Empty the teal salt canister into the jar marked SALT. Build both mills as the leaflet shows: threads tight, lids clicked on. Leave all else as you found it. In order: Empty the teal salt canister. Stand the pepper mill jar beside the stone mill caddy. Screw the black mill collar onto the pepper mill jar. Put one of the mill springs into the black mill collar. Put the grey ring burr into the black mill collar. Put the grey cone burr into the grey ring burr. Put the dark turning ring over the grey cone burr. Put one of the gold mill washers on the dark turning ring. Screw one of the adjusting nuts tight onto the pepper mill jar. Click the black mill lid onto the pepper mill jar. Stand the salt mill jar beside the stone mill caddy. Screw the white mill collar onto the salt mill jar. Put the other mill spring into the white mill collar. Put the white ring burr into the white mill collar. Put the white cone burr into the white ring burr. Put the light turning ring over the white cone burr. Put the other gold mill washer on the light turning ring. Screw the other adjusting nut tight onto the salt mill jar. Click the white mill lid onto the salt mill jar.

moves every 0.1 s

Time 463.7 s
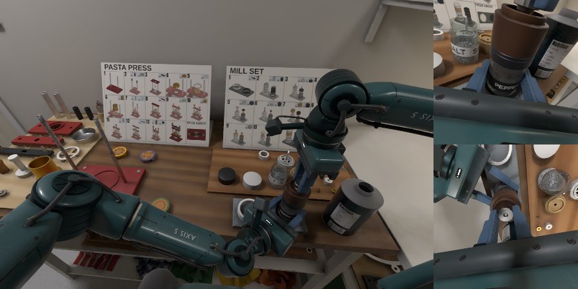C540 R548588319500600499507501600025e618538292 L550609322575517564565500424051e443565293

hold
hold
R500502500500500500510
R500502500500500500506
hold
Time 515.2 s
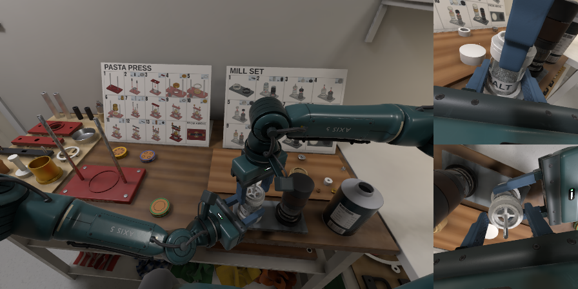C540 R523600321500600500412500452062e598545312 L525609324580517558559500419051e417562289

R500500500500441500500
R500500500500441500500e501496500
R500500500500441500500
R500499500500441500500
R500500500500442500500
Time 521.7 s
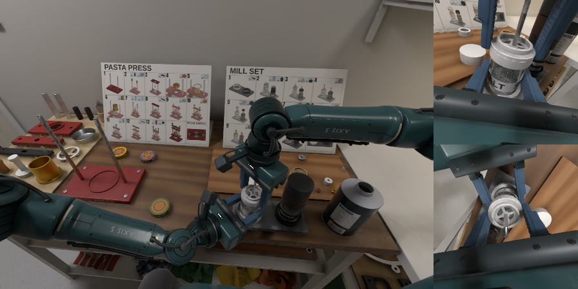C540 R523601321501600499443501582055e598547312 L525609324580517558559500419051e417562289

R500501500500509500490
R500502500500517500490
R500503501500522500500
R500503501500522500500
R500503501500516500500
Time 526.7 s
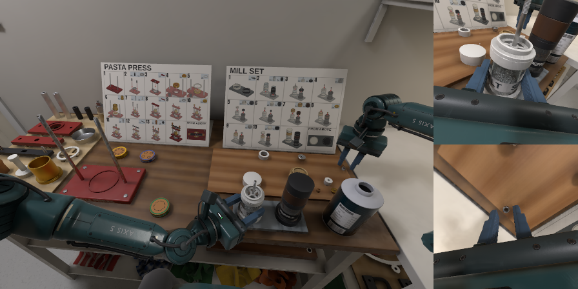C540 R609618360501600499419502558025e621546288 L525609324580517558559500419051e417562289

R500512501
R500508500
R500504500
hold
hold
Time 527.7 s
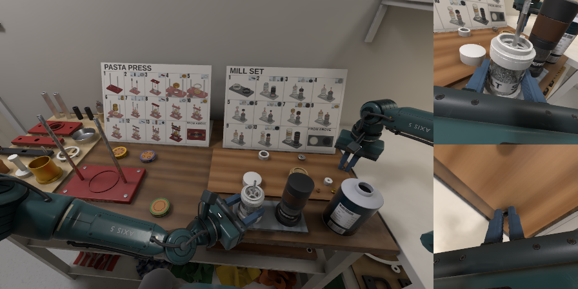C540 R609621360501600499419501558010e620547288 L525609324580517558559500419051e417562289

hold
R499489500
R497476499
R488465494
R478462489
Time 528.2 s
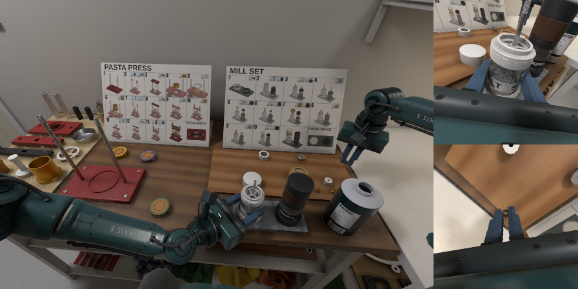C540 R607612359501600500419501558010e622545287 L525609324580517558559500419051e417562289

R467464484
R461468482
R457473480
R455476478
R454478478
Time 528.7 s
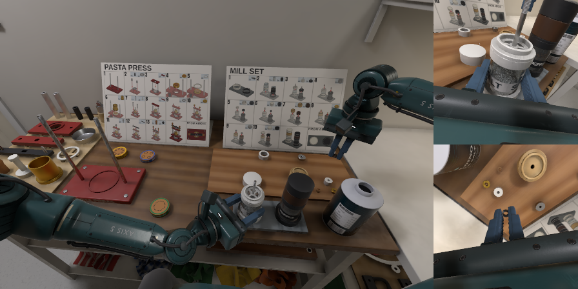C540 R584595349501600500419501558010e623542285 L525609324580517558558500419051e417562289

R453480478
R452482477
R452483477
R452484477e489496518
R452486477e486495522
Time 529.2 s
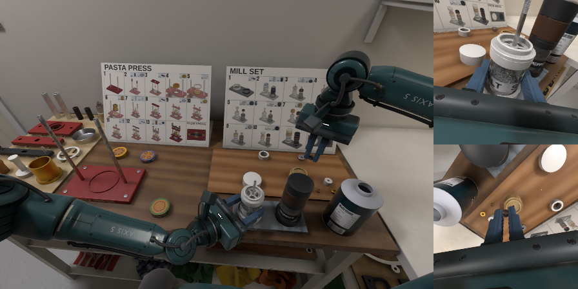C540 R562586339501600500419501558010e619542291 L525609324580517558558500419051e417562289

R451487477e482496525
R451488477e477497526
R451490477e474495528
R451493477
R454497478
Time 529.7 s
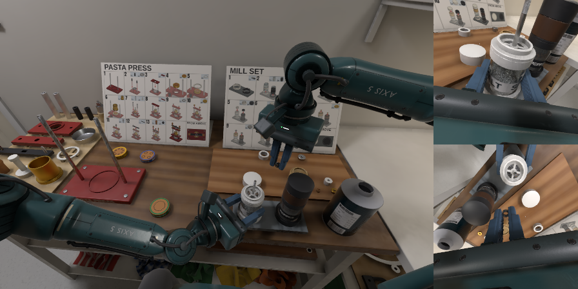C540 R533580326501600500419501558010e606539306 L525609324580517558558500419051e417562289

R460501481500500501500
R473505487
R485508493
R494506497
hold
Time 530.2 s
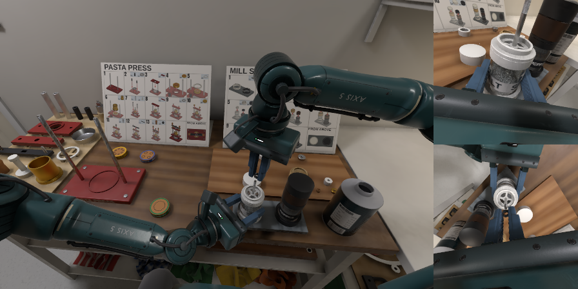C540 R523582321500600500419500558010e597540313 L525609324580517558558500419051e417562289

hold
hold
R500507500
R499512500
R499513500
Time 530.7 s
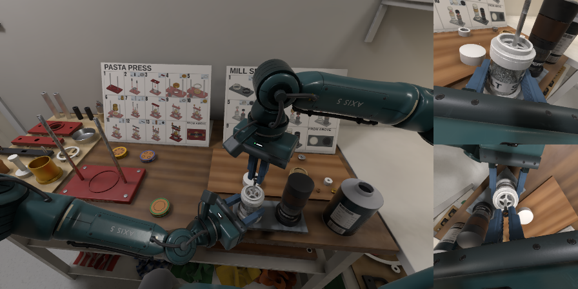C540 R523586321500600500419500558010e597541313 L525609324580517558559500419051e417562289

R500509500
hold
R500501500
hold
hold
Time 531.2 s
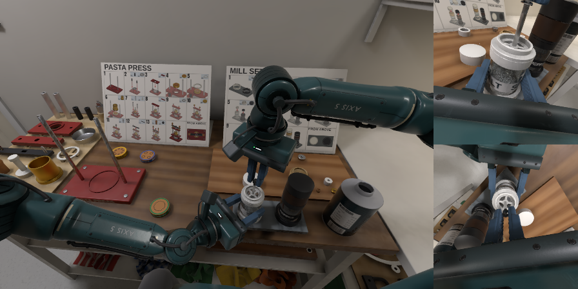C540 R523587321500600500419500558010e597542313 L525609324580517558559500419051e417562289

R500511500
R500522500
R501524500
R500518500500500500510
R500510500500500500509
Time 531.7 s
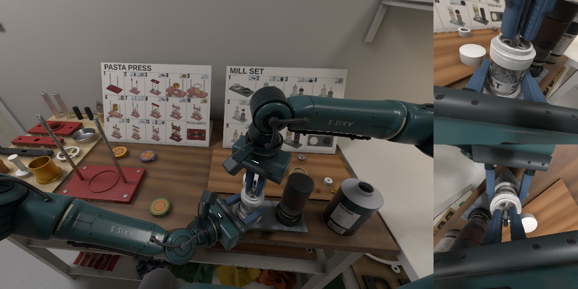C540 R523596321500600499419501558014e598546312 L525609324580517558559500419051e417562289

hold
hold
hold
hold
R500486500
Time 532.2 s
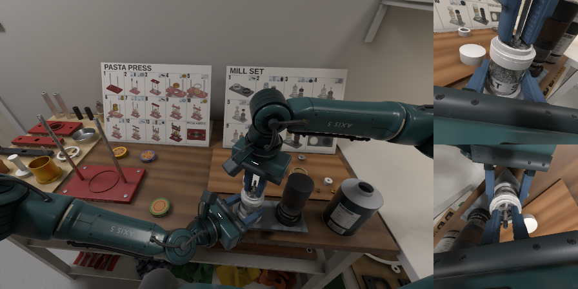C540 R523596321500600499419501558019e598546312 L525609324580517558559500419051e417562289

R500472500
R500464501
R501466503500501500500
R505476514500502500500
R510490527500504500529e503492497
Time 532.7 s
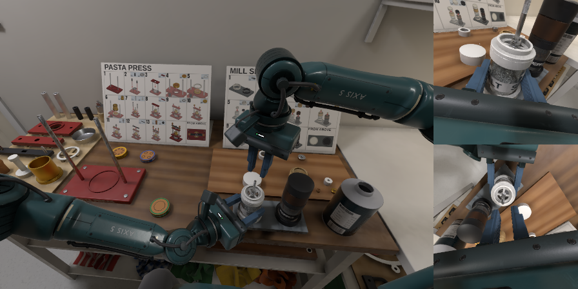C540 R524581323500600500419500559019e597540313 L525609324580517558559500419051e417562289

R515505540500505500500
R517514547500506500500
R518522549500507500500
R518525549500507499500
R518528548500506499500
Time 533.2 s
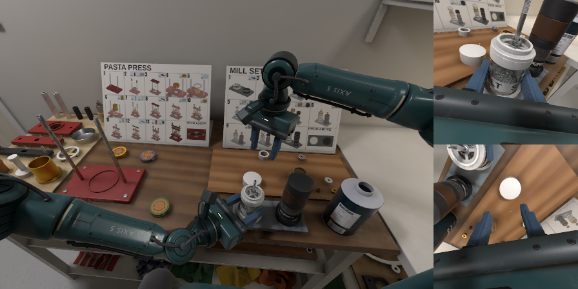C540 R533589346500600499426501568048e599542312 L525609324580517558559500419051e417561289

R517529548501506500500
R517531546501506500500
R516531545501506500500
R514531542501506500500
R513529536501505500500
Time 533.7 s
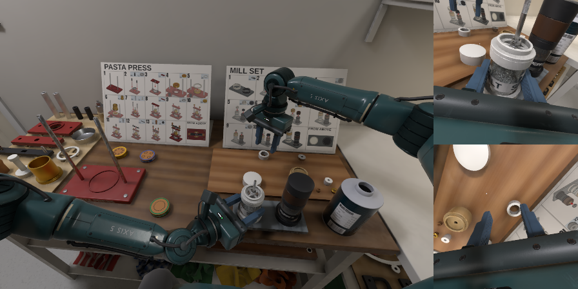C540 R542606371500600499435501576048e593548315 L525609324580517558559500419051e417561289

R509523525501503500500
R505517514
R501509506501501500500
hold
hold
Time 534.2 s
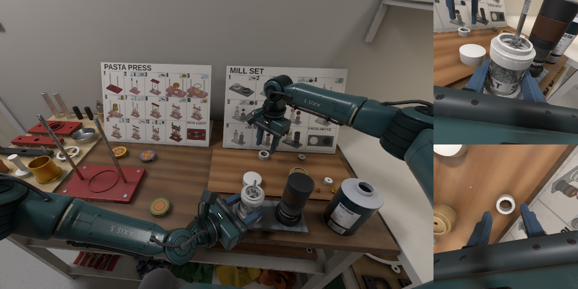C540 R544611376500600499437501577048e589550317 L525609324580517558559500419051e417562289

hold
R500511500
R500520500
R500521499
R499514500
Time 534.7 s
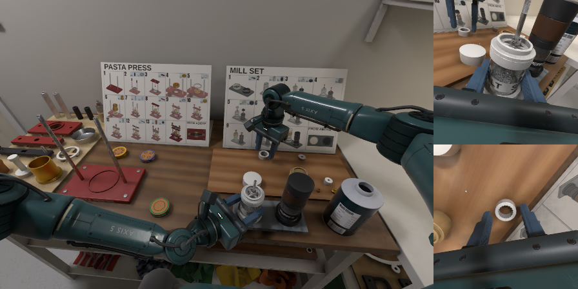C540 R544617376500600500437501577048e589553316 L525609324580517558559500419051e417561289

R500508500
hold
hold
R500500500500500500460
R500500500500500500460
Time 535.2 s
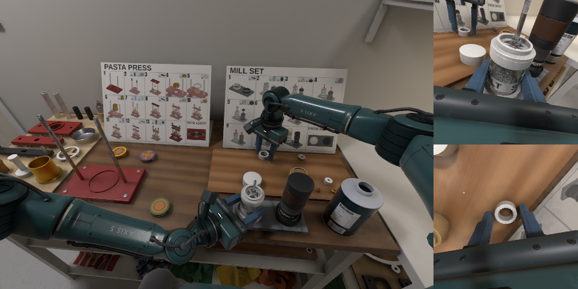C540 R544620376500600500437501577041e588554316 L525609324580517558559500419051e417562289

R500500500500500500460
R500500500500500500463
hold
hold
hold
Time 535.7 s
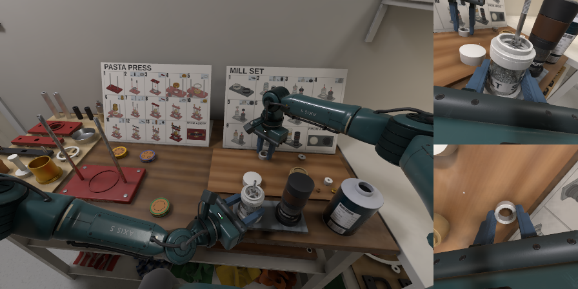C540 R545620376500600500437501577034e588554316 L525609324580517558559500419051e417562289

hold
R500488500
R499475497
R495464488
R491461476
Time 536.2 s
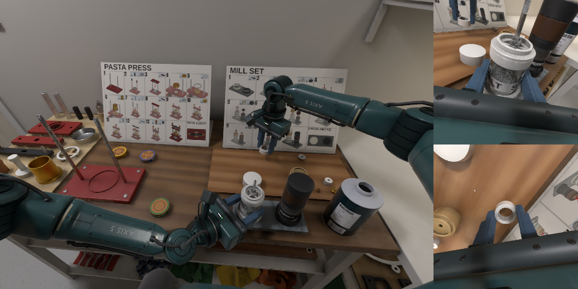C540 R543609373500600500437500578035e591550316 L525609324580517558559500419051e417562289

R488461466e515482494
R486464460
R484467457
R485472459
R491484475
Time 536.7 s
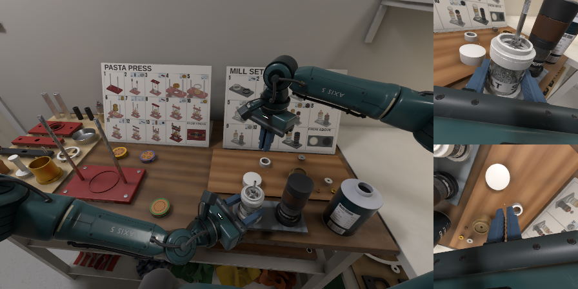C540 R536593355500600500437500578005e598544312 L525609324580517558558500419051e417562289

R497495491
hold
hold
R504508507500493500540 L500500500
R508517515500485500540
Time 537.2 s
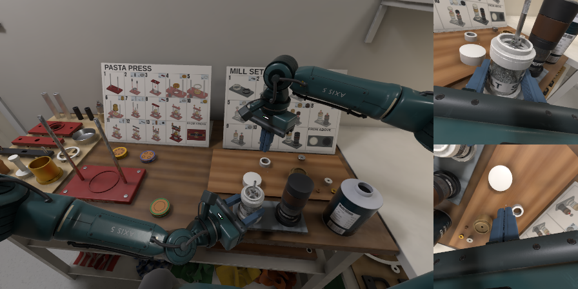C540 R536594355500600500432500573005e598544312 L525609324580517558559500419051e417562289

R512528522500478499540
R514533526500474500539
R513534526500474500500
R512530522500478500500
R507522514500485500500
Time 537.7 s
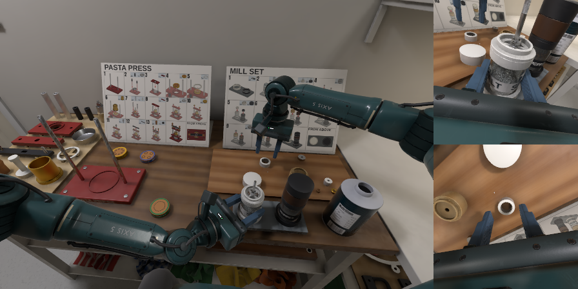C540 R543609366501600499408501540048e595549313 L525609324580517558559500419051e417562289

R504514508501492500500
R502507503
hold
hold
hold
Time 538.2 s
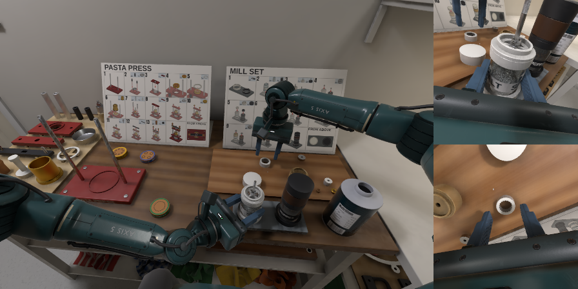C540 R544612368501600500407501536048e595550313 L525609324580517558559500419051e417562289

R500510500
R500519500
R500521500
R500515500
R500508500
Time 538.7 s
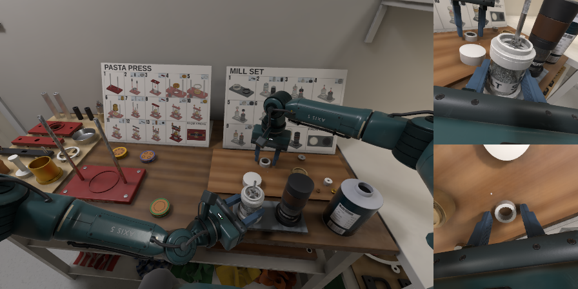C540 R544619367501600500407501536048e594553313 L525609324580517558559500419051e417562289

hold
hold
R500500500500500500460
R500500500500500500460
R500500500500500500460
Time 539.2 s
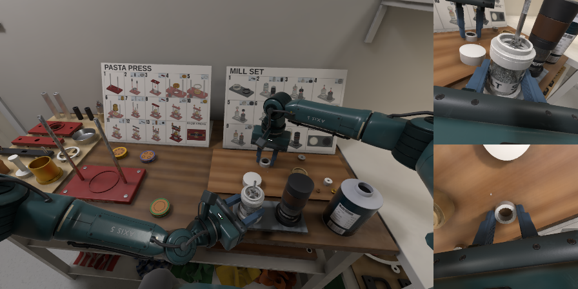C540 R544620368501600500407501536035e594553313 L525609324580517558559500419051e417562289

R500500500500500500464
hold
hold
R499487499
R498474497
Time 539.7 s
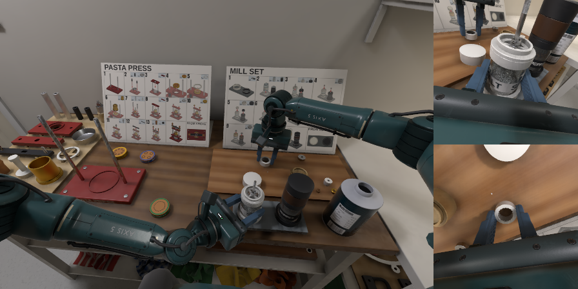C540 R544619368501600500407501536034e595555314 L526611325580517558559500419051e418564289

R494462487
R490458476
R486458466
R484461460
R482464457e506485497
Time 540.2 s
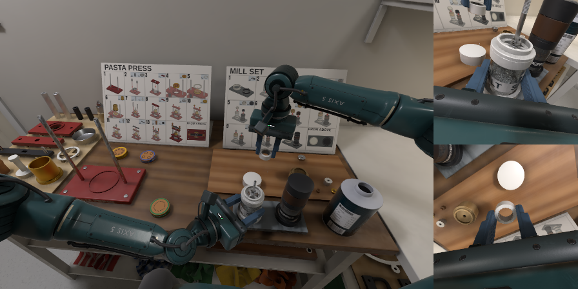C540 R537596352501600500407500536034e599546311 L525609324580517558558500419051e417562289

R482466455e503484499
R481469454
R480472452
R480476453
R481483455
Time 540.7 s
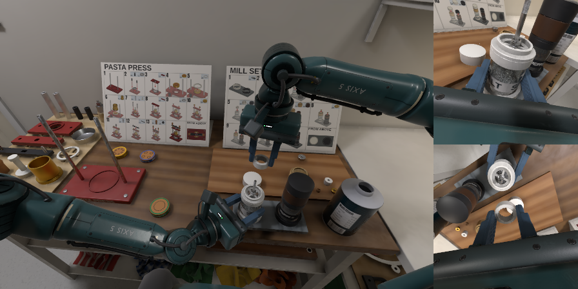C540 R528582331500600500407500536034e599539312 L525609324580517558558500419051e417562289

R485496466
R490508478
R495520489
R498526496
R500525500
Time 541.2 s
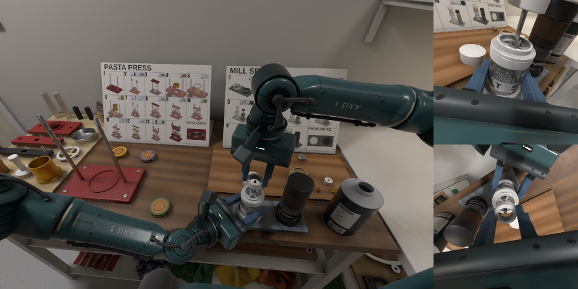C540 R523588321500600499407501536034e597541313 L525609324580517558559500419051e417562289

R500520500
R500511500
hold
hold
hold
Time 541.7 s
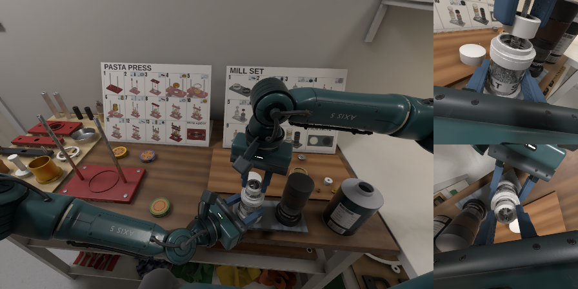C540 R523592321500600500407500536034e597544313 L525609324580517558559500419051e417562289

R500505500
R501510500
R501510500
R500507500
hold
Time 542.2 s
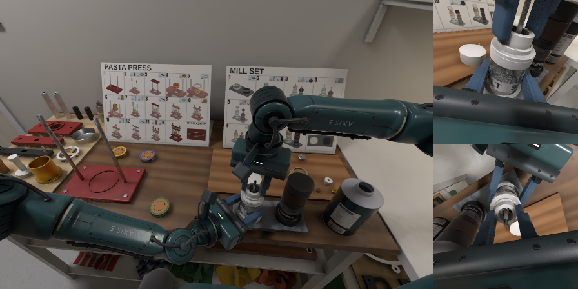C540 R523596321500600500407500536034e598545312 L525609324580517558559500419051e417562289

hold
R500500500
hold
hold
R500501500
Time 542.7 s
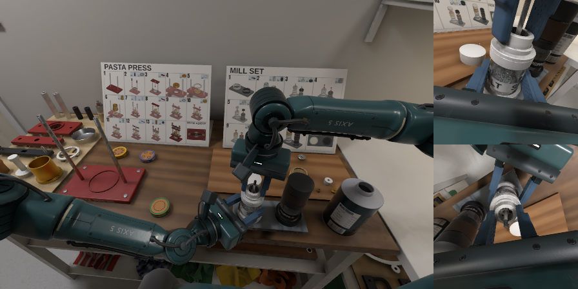C540 R523596321500600500407500536034e598545312 L525609324580517558559500419051e417562289

R500501500500500500510
R500501500
hold
hold
hold
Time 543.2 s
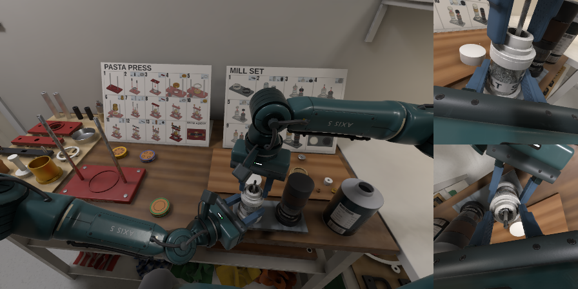C540 R523596321500600500407500536044e598546312 L525609324580517558559500419051e417562289

hold
R500487500
R500473500
R501462501
R504462502500499500500
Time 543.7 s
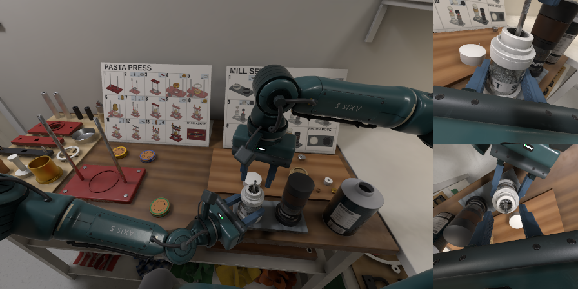C540 R523587321500600500407500536044e597542313 L525609324580517558559500419051e417562289

R516470506500497500500
R529482511499495500490e522492484
R541495516499493500500e532497475
R548506519500492500500e534502470
R551514520500491499500e534505467
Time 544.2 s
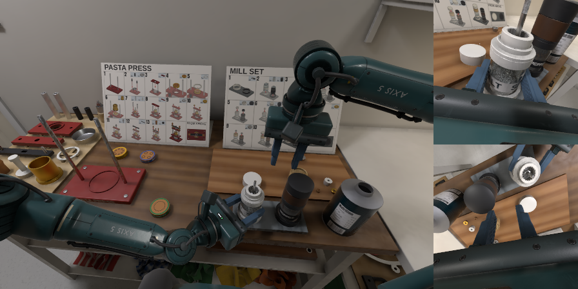C540 R542580328500600499403500525034e609539303 L525609324580517558559500419051e417562289

R550517520500491499500
R549520519500491500500
R548522519501491500500
R547524519501492500500
R546526518500492499500
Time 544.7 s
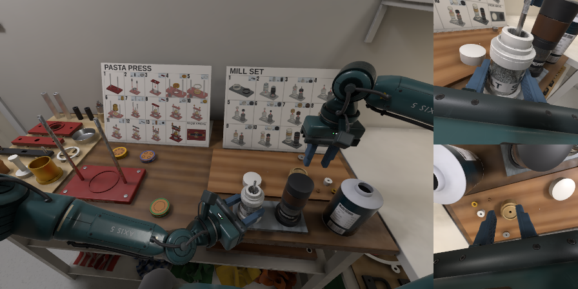C540 R567592338500600499401500510034e621542288 L525609324580517558559500419051e417562289

R545529517500492499500
R542531517501492500500
R537533515501493500500
R530532512500495500500
R519526507500497500500
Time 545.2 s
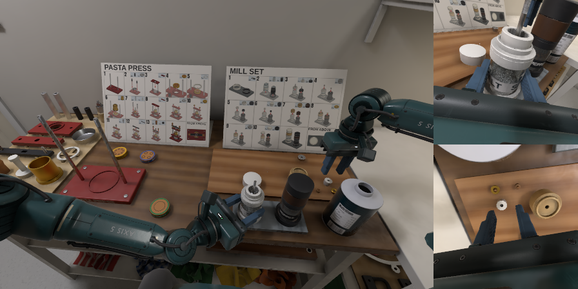C540 R587608345500600499400500498034e625543281 L525609324580517558559500419051e417562289

R509518503
R502508501
hold
R499500501
hold
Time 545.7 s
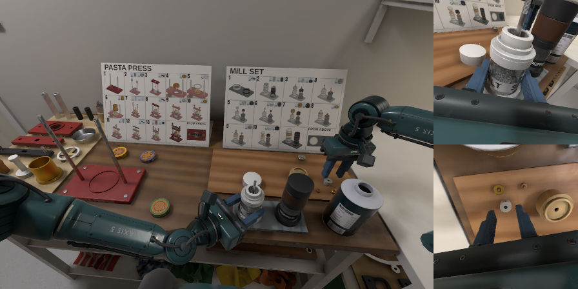C540 R588612345500600499400500497034e625544281 L525609324580517558559500419051e417562289

R500501500
R500510500
R500518500
R500519500
R500513500
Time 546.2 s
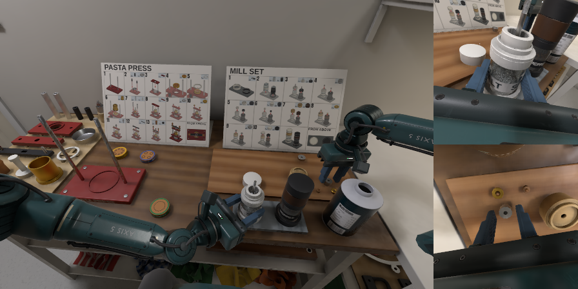C540 R588618345500600499400500497034e624545282 L525609324580517558559500419051e417562289

R500507500
hold
hold
R500499500500500500466
hold
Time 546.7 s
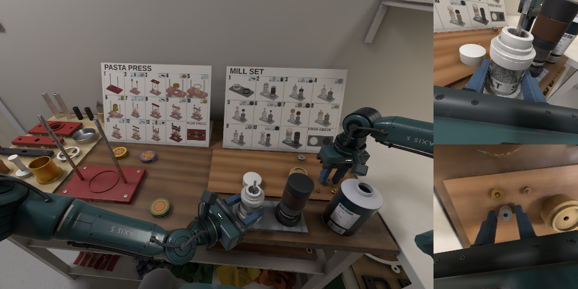C540 R588619345501600499400500497032e624545282 L525609324580517558559500419051e417562289

hold
R500500500
hold
hold
R500487500
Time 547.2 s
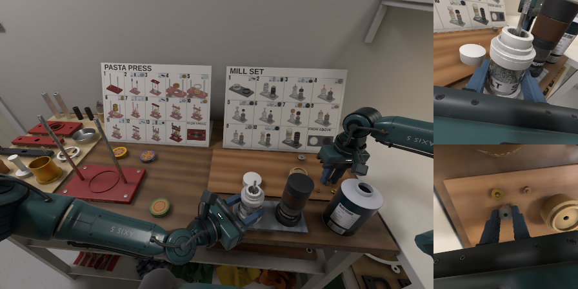C540 R588619345501600499400500497021e624545282 L525609324580517558559500419051e417562289

R498472499
R491458497
R482453493
R472454489
R465459486
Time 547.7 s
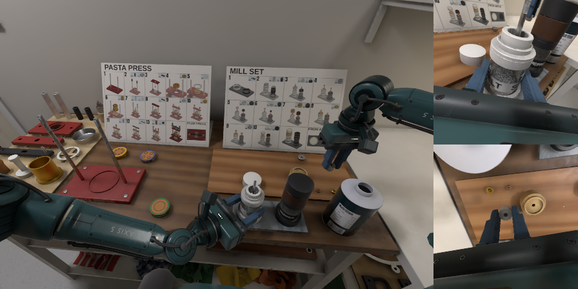C540 R579597342500600500400500498021e624543282 L525609324580517558559500419051e417562289

R459465484e493495515
R456470483e491495519
R453474482e486495524
R452478481e483496527
R450481480500500500500
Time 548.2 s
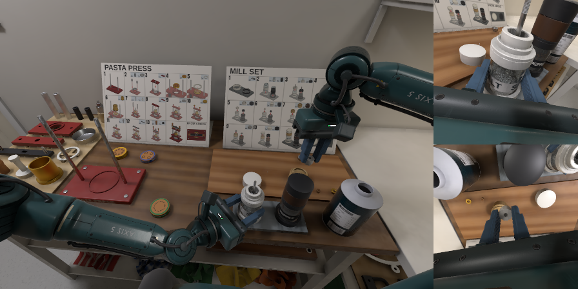C540 R555582333500600499400500498021e618540292 L525609324580517558558500419051e417562289

R449484480
R449488480
R449492480
R452498481
R457503483e467497525
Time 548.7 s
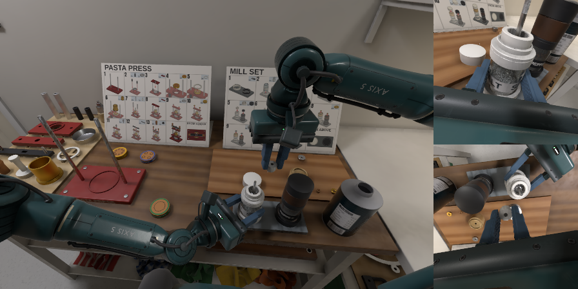C540 R523581321501600500400501497021e597542307 L519612322579517558559500419051e411565286

R471508489
R485509494
R495507498
hold
R500501500
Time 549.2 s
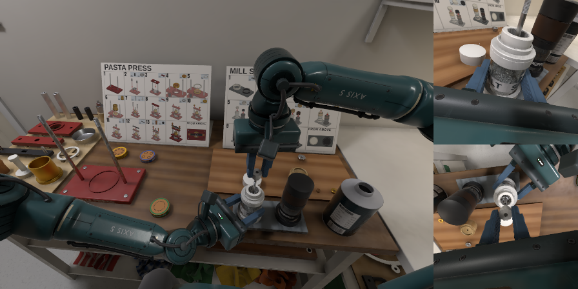C540 R523581321500600499400500498021e596539313 L525609324580517558558500419051e417562289

R500500500
R500501500
R500506500
R500511500
R500512500
